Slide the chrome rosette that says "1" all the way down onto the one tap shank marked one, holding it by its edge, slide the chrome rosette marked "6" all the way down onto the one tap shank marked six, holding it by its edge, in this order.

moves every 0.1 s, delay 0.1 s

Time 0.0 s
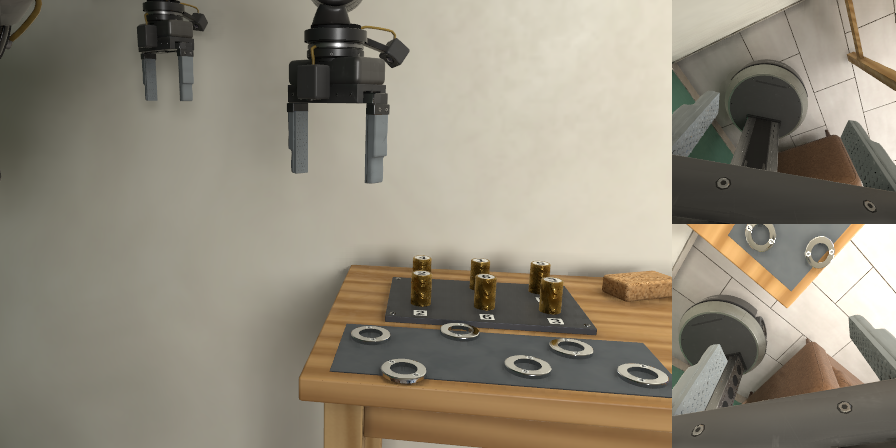C512 R501520417500600500572500430110e475429365 L425499513500600500572500430110e361404517

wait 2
R501500498
R503499496501501500500
R505499493502502499500
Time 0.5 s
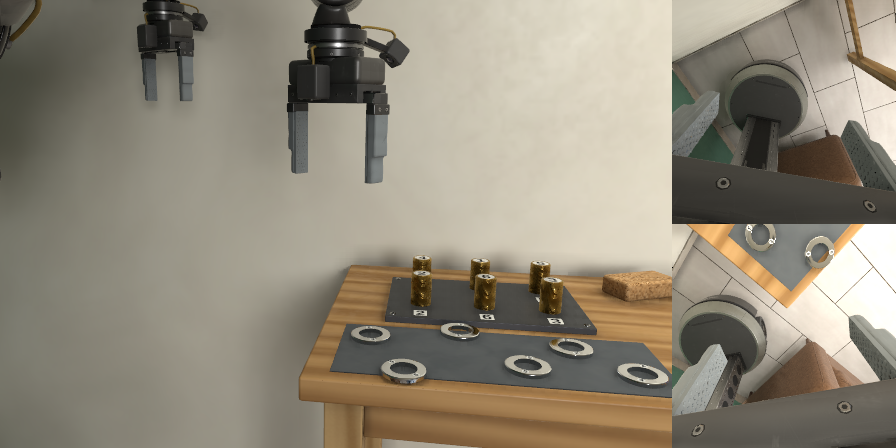C512 R501520417500600500572500430110e475430364 L425499513500600500572500430110e361404517

R507500490503503499500e495503487
R509500487504504499500e494504484
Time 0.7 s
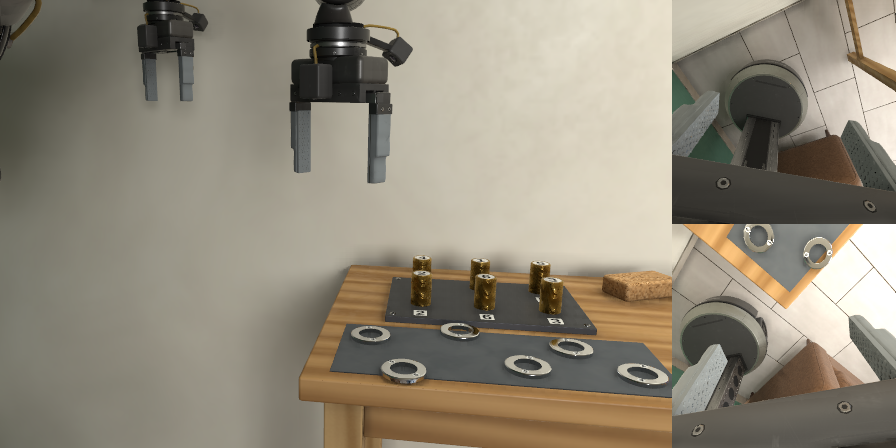C512 R502520415501600501571501429110e474431362 L425499513500600500572500430110e361404517

R511500485505504499500e493506481
R512502483505505499500e493510477
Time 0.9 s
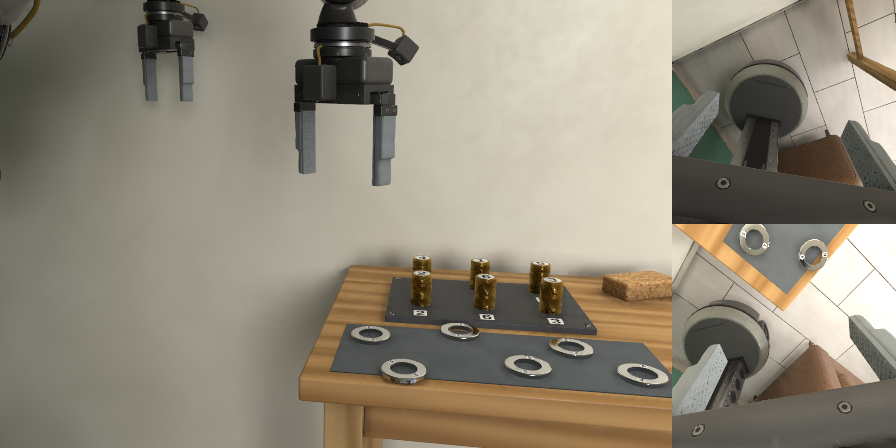C512 R504520413501600504569502427110e473431358 L425499513500600500572500430110e361404517

R513504481506505499500e492513476 L499500500
R513506479507505499500e491515474
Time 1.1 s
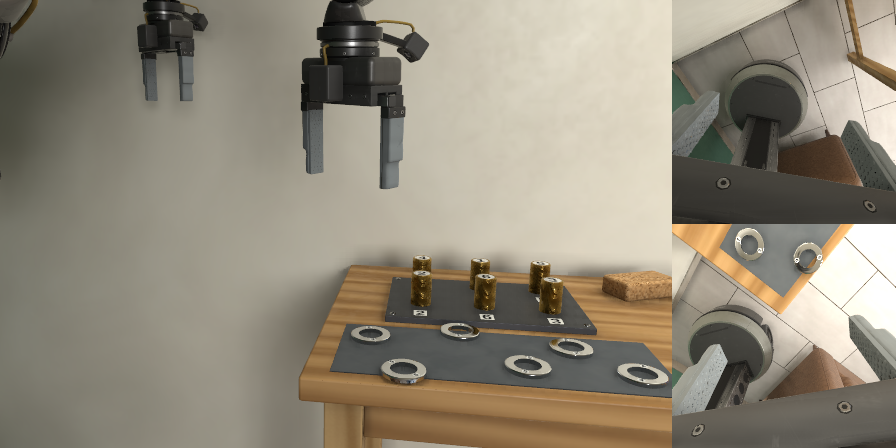C512 R506521410502600508567505426110e471434354 L425499513500600500572500430110e361404517

R513508479508505499500e491518473
R513512479508505500500e492522473
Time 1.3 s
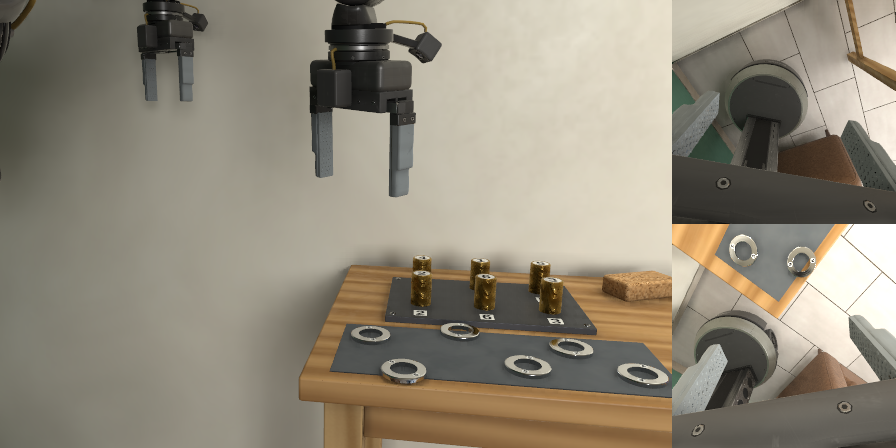C512 R509522406503599513564508424110e469437348 L425499513500600500572500430110e361404517

R513516480508505500500
R512520482509504500500
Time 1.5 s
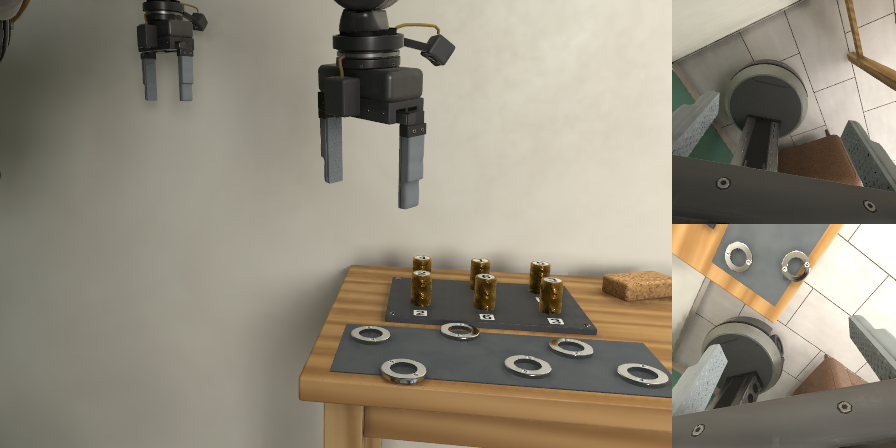C512 R512524402503598518562512422110e468442343 L425499512500600500572500430110e361404517

R511523485509503500500
R510526489509502500500e497536479
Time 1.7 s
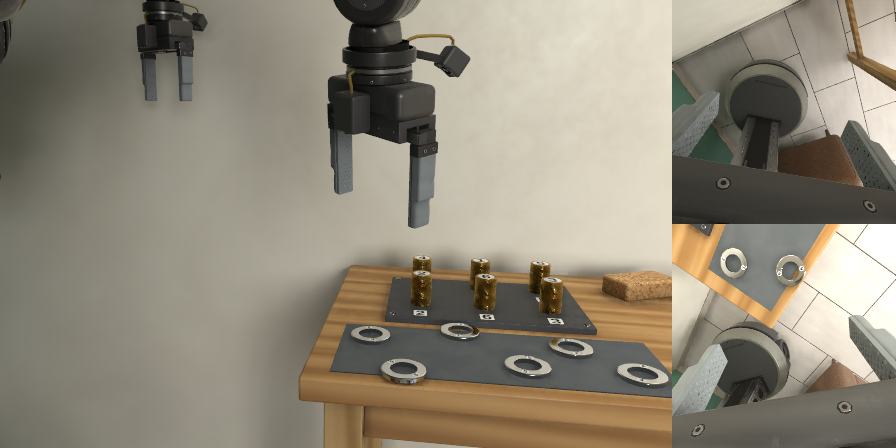C512 R514528398503597524560517422110e467448339 L425499513500600500572500430110e361404517

R509529494509501500500e500539484
R508532501509499501500e503541488
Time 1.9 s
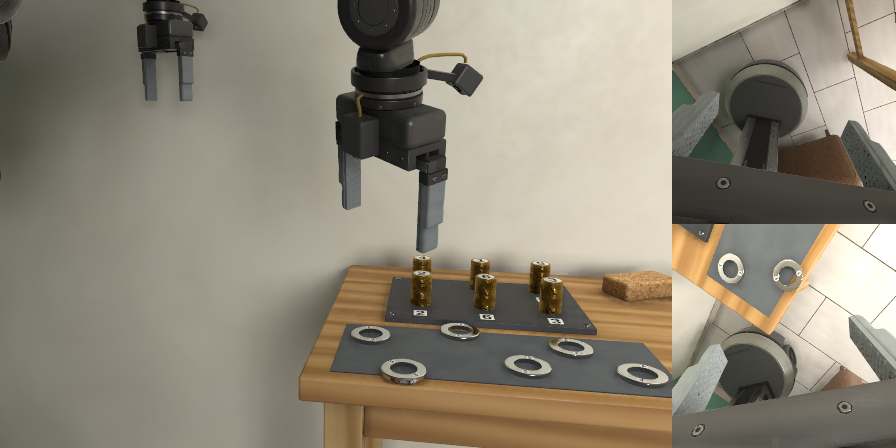C512 R515532396504596528559521422110e467451337 L425499513500600500572500430110e361404517

R508534506509498501500e505540493
R508535512508497500500e508538499
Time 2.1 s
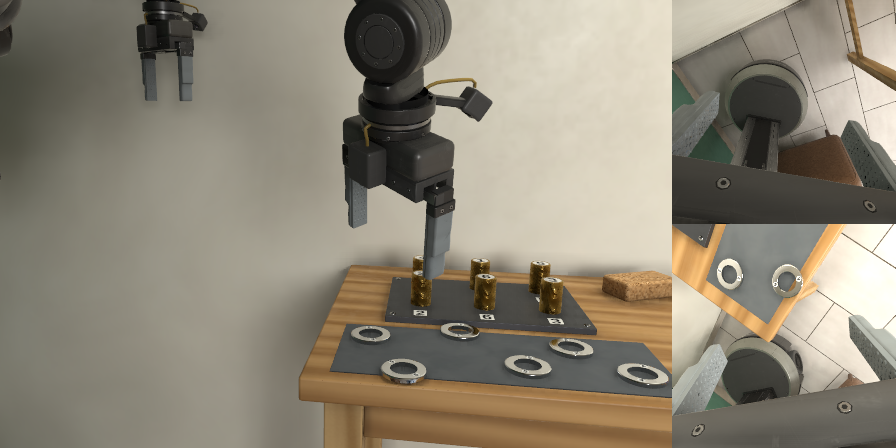C512 R517539396502593536559528424110e468462334 L425499512500600500572500430110e361404517

R508534518507495499500e510536502
R507533523506494499500e514536509
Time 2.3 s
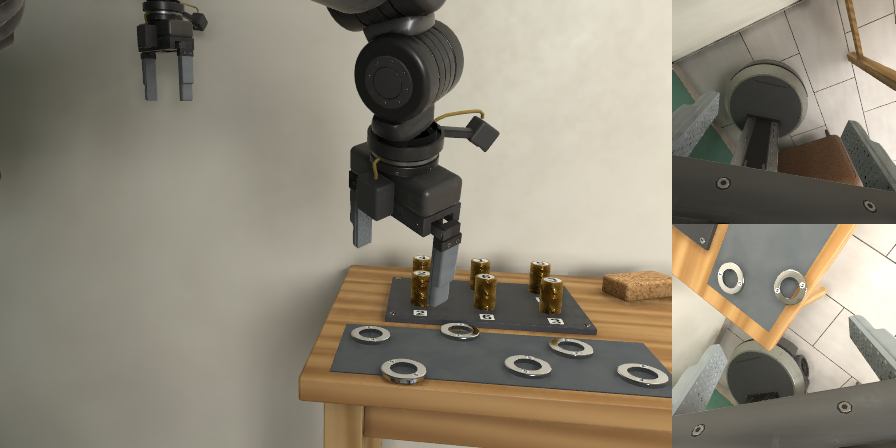C512 R519546399502591541560532427110e470469334 L425499512500600500572500430110e361404517

R508530528506492498500e516532513
R509527531505491497500
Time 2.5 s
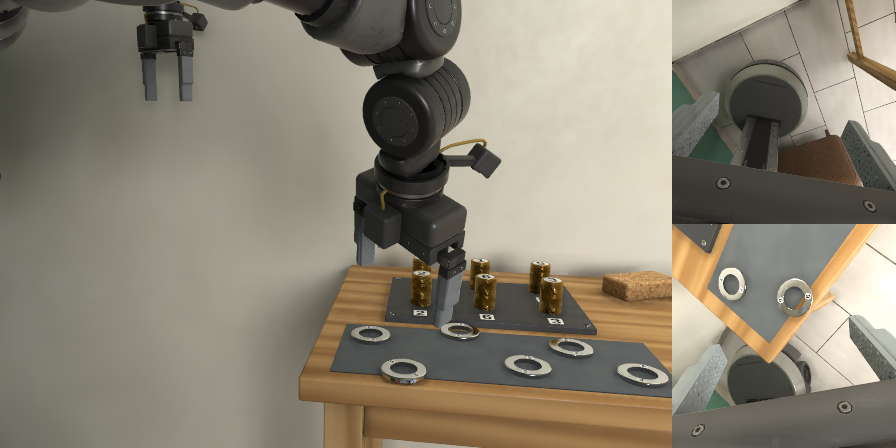C512 R520552403500590544564534431110e473476337 L425499512500600500572500430110e361404517

R510523533504490496500
R510519535503490495500e518519523 Le500500499
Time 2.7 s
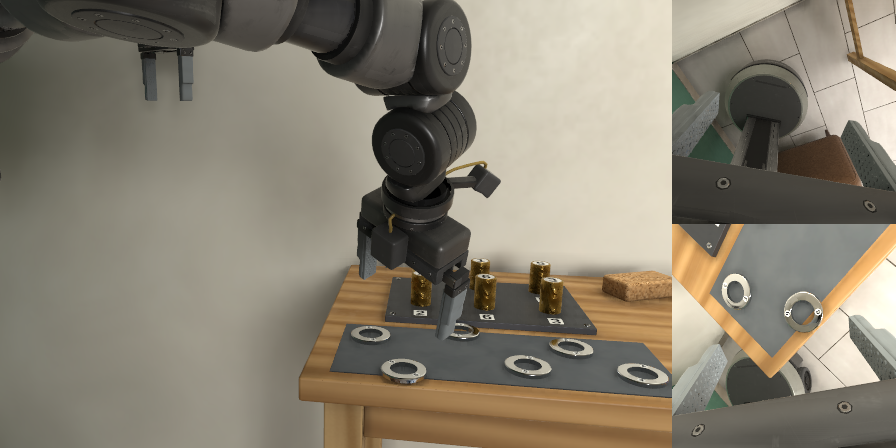C512 R522557409499588547569535436110e476481341 L425499513500600500572500430110e361404517

R511514535501490495500e520514526
R514510536500489493500e519506528
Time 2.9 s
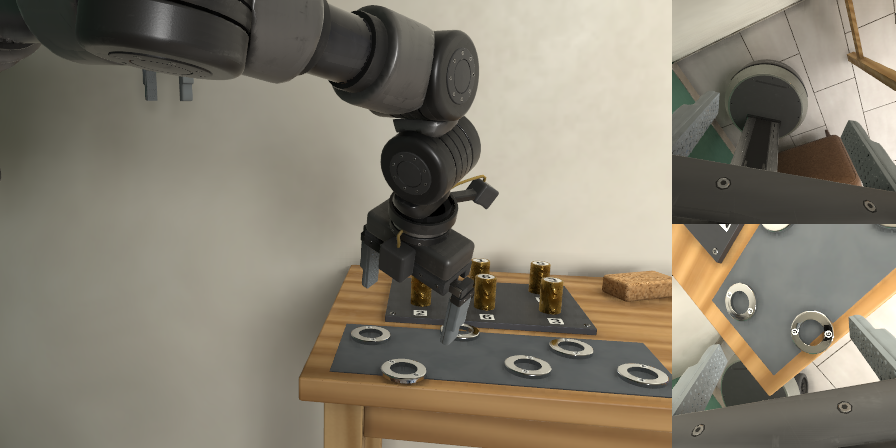C512 R524561415498587549573535441110e479484345 L425499513500600500572500430110e361404517

R516507536499488492500e520502531
R517502530499489492500e518497528
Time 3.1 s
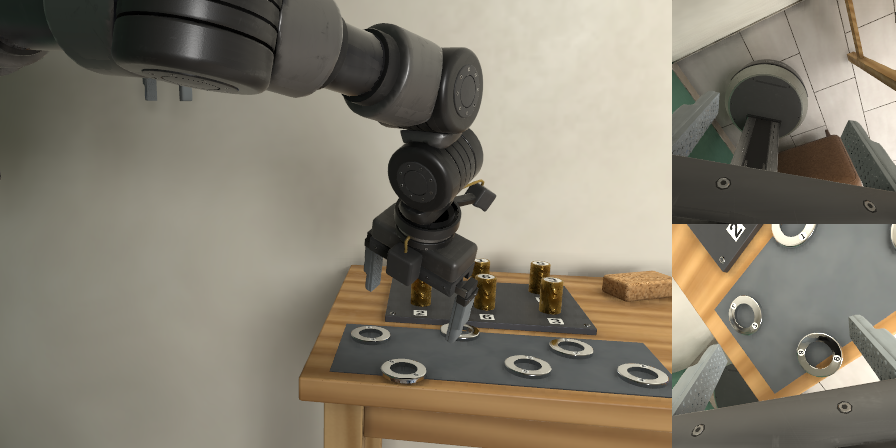C512 R526563422498587549579531447110e483484351 L425499512500600500572500430110e361404517

R517498527498490491500e516495526
R518495523497490491500e515492526
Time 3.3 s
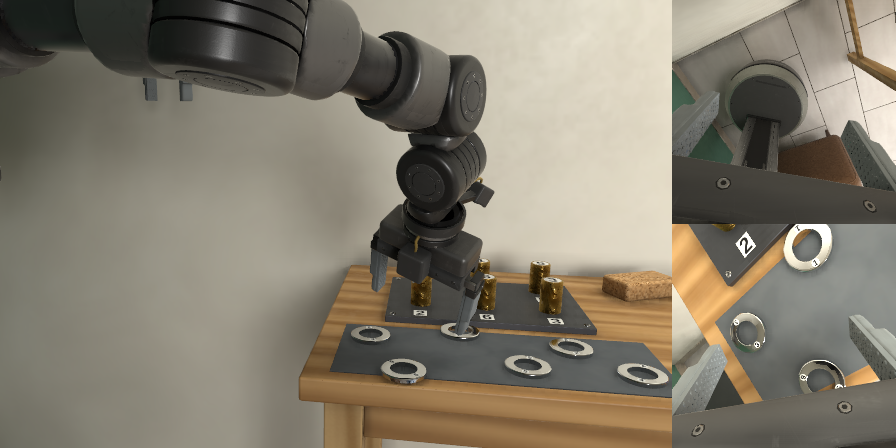C512 R529563426499588548583528452110e485484353 L425499513500600500572500430110e361404517

R518493520497491491500e511491523
R518490518497492491500e510488521
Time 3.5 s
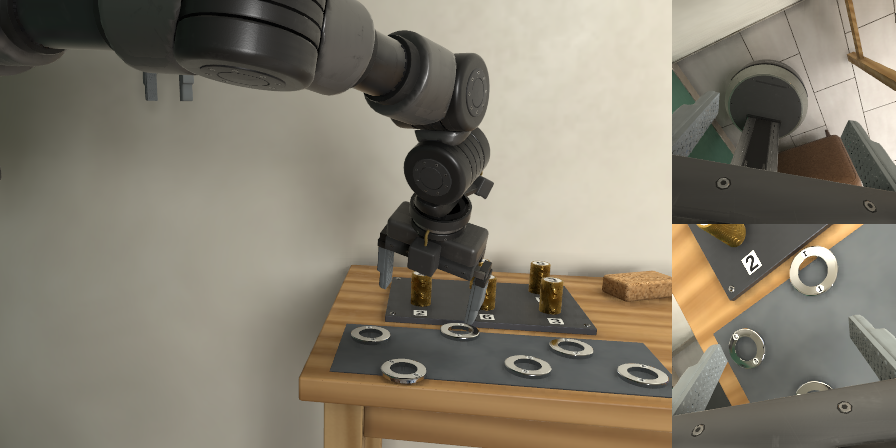C512 R533562432501589546589520458110e488482361 L425499512500600500572500430110e361404517

R518488515497493491500e508488518
R517487512496494491500e508486516
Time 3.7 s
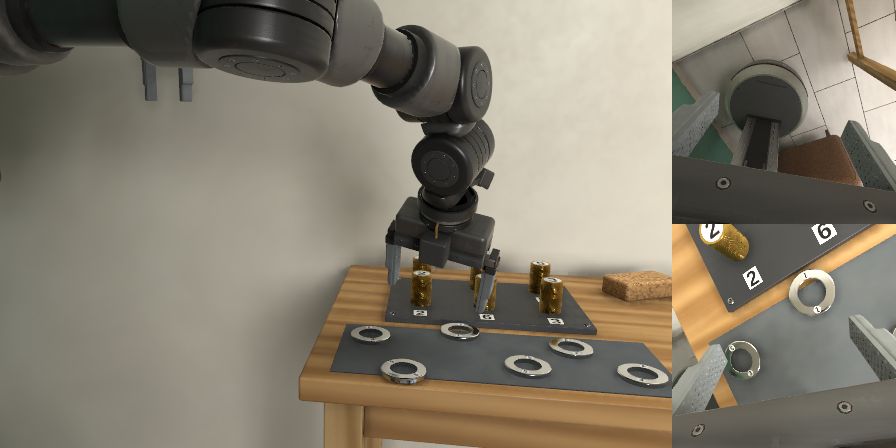C512 R537560435504589545592515463110e490480364 L425499513500600500572500430110e361404517

R516488509497495492500e505487514
R514489507497496493500e504486512
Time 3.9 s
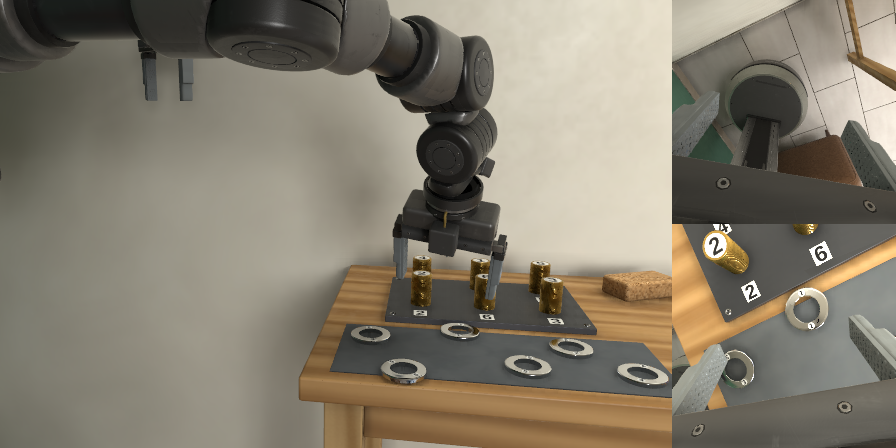C512 R539558437507590544593510465110e491478366 L425499513500600500572500430110e361404517

R512490505498496495500
R509492503498497496500
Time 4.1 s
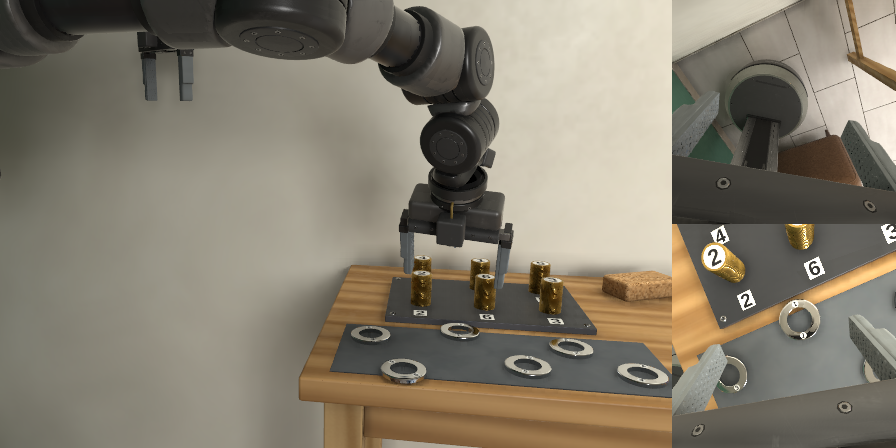C512 R542556439510590542595504468110e492475369 L425499513500600500572500430110e361404517

R506493502498498497500
R504497501
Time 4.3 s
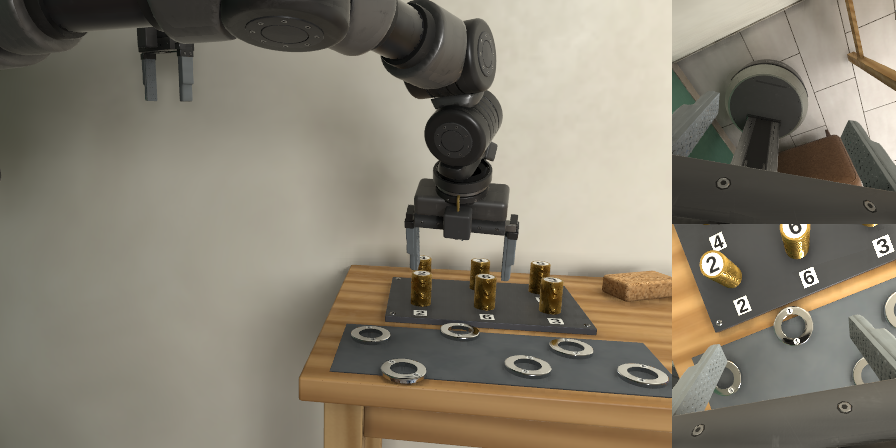C512 R544554439511590541596502470110e492474370 L425499513500600500572500430110e361404517

R502498501
hold
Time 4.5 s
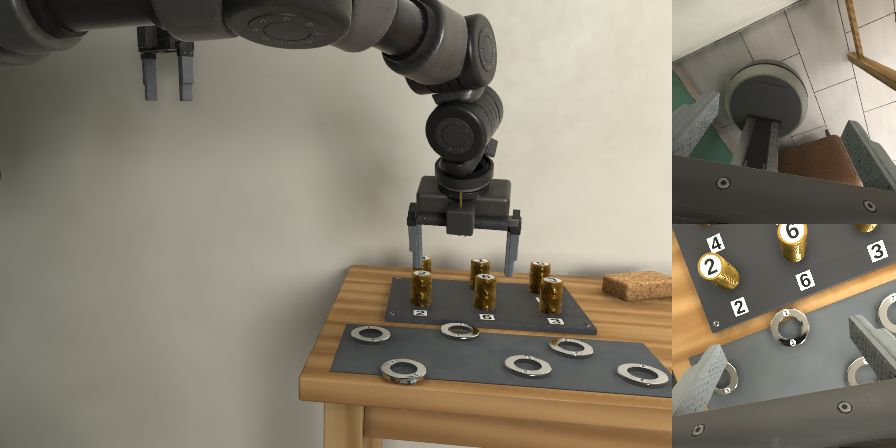C512 R545554439512591540596500471110e492474371 L425499513500600500572500430110e361404517

hold
R499511500500500500462
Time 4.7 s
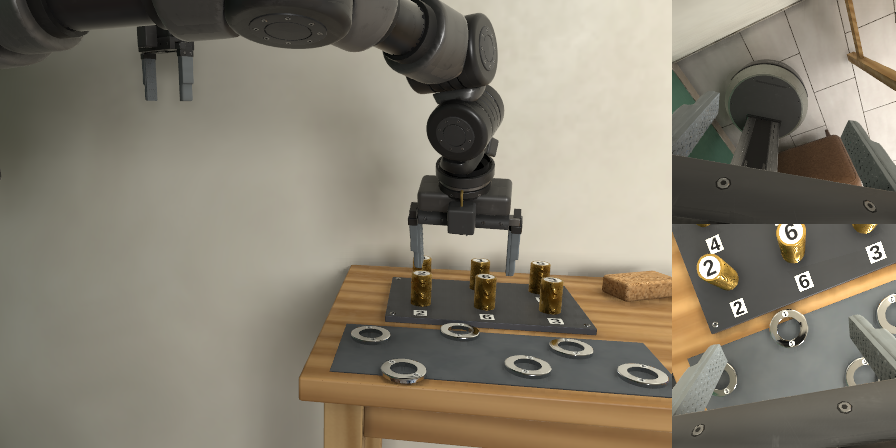C512 R545554439512591540596500471110e492474371 L425499513500600500572500430110e361404517

R499523500
R499531499
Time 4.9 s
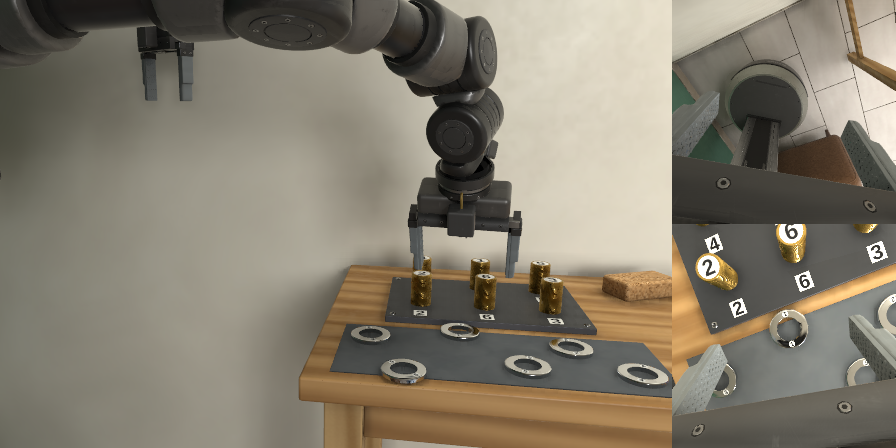C512 R545557439512591540596500471109e493475371 L425499513500600500572500430110e361404517

R500527500
R500517500
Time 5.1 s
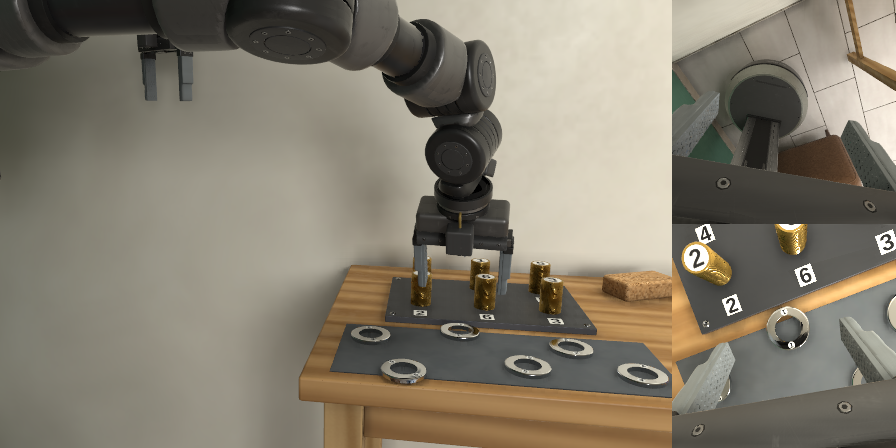C512 R545563439512591540596500471081e493478372 L425499513500600500572500430110e361404517

hold
hold
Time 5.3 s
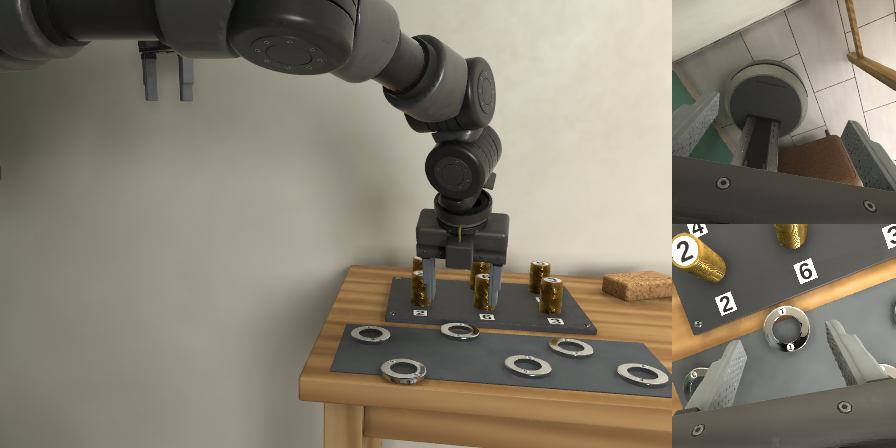C512 R545565439512591540596500471072e493479373 L425499513500600500572500430110e361404517

hold
hold
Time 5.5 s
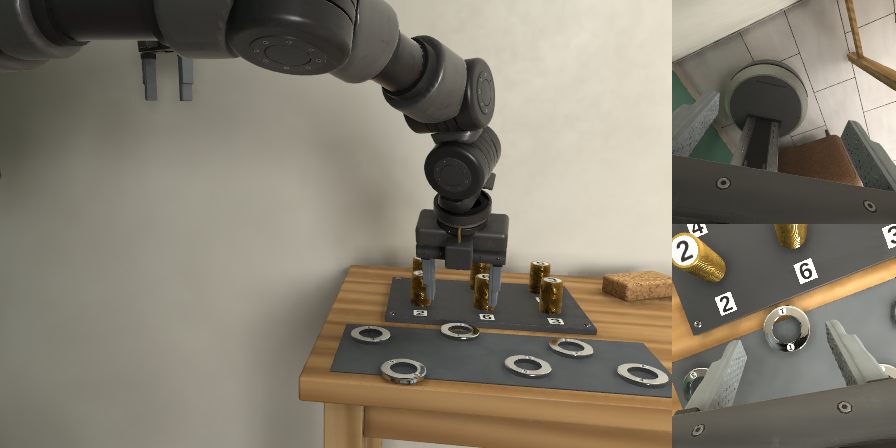C512 R545565439512591540596500471072e493479372 L425499513500600500572500430110e361404517

hold
hold
R501509504
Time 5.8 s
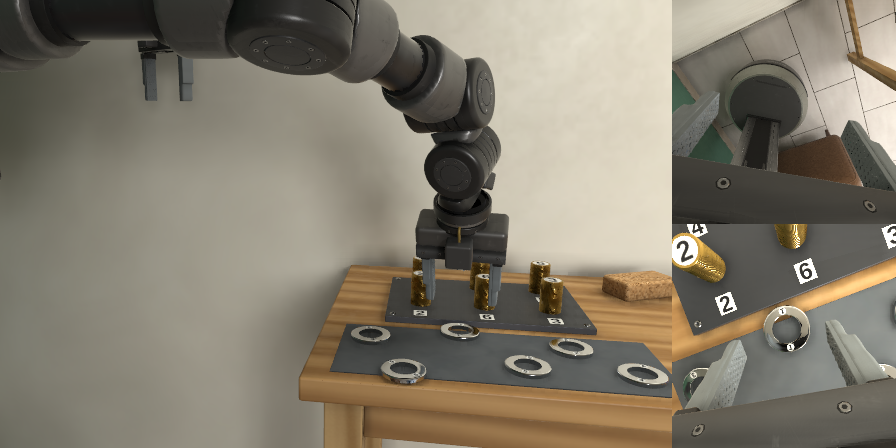C512 R545565439512591540596500471072e493479372 L425499513500600500572500430110e361404517

R502518509e504506513
R503528511e505511518
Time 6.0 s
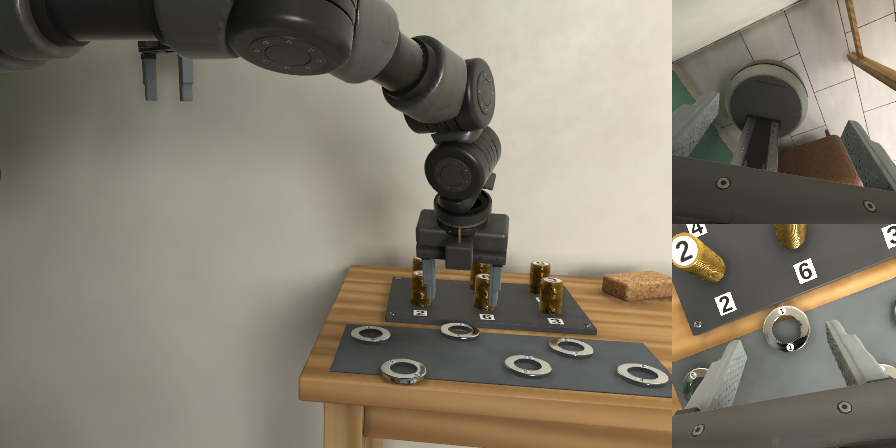C512 R545566440512591540596500471072e494480375 L425499512500600500572500430110e361404517

R503529510e504513517
R501524506e502510512
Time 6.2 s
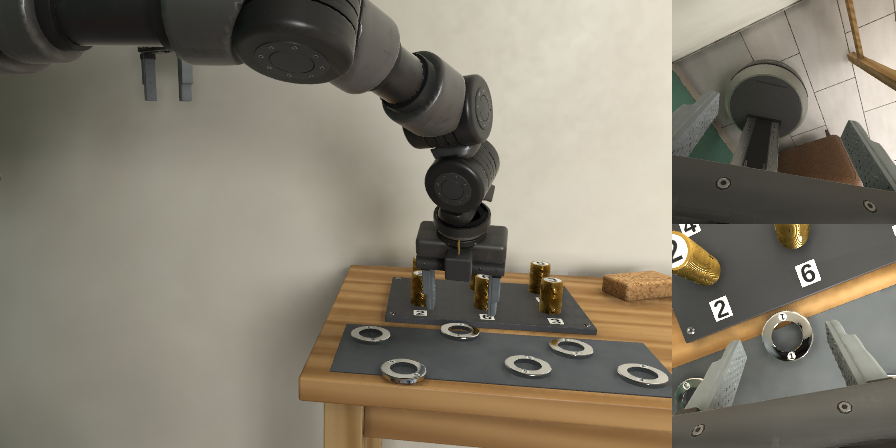C512 R546572442512591540596500471072e494482378 L425499513500600500572500430110e361405516

R500516503
R499508500
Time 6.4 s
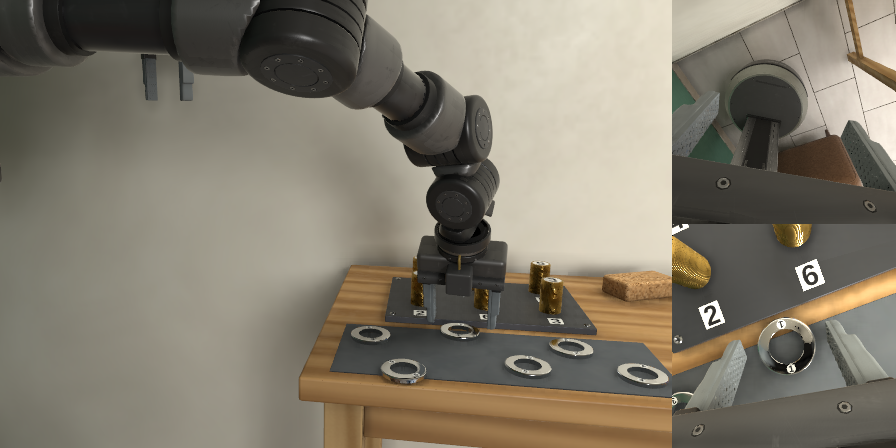C512 R546576443512591540596500471072e495484380 L426499513500600500572500430110e361404517

hold
hold
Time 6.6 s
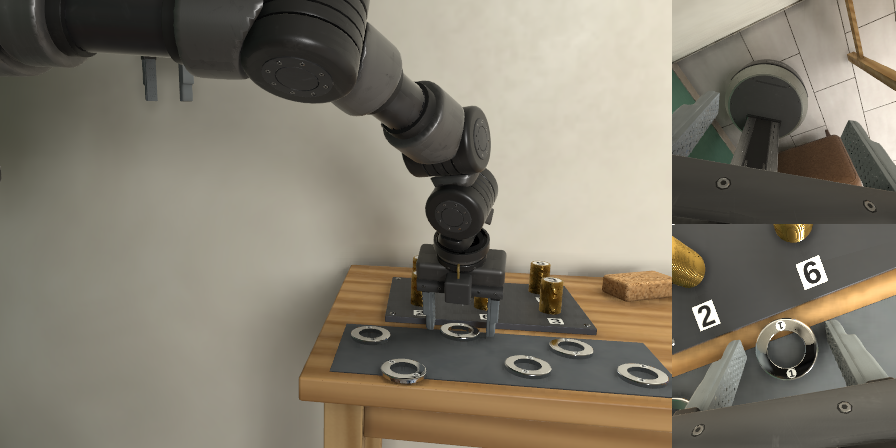C512 R546578443512591540596500471072e495484380 L425499512500600500572500430110e361404517

R500500500500500500471
hold
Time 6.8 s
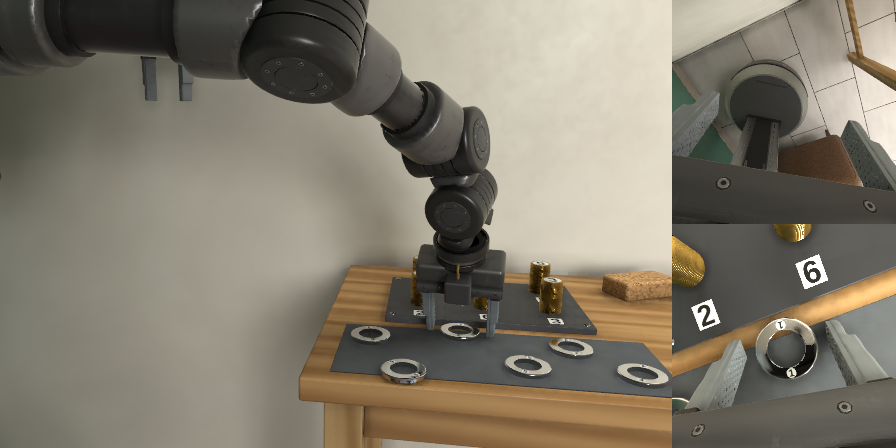C512 R546578443512591540596500471072e495484380 L425499513500600500572500430110e361404517

hold
hold
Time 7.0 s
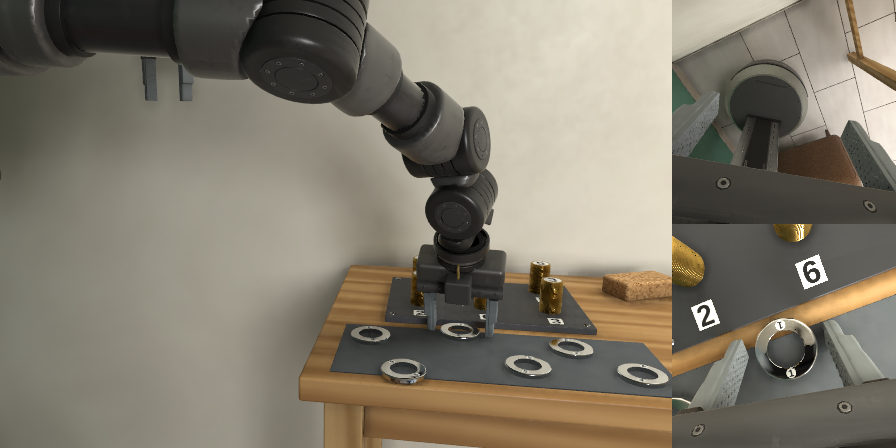C512 R546578443512591540596500471055e495484380 L425499513500600500572500430110e361404517

hold
hold
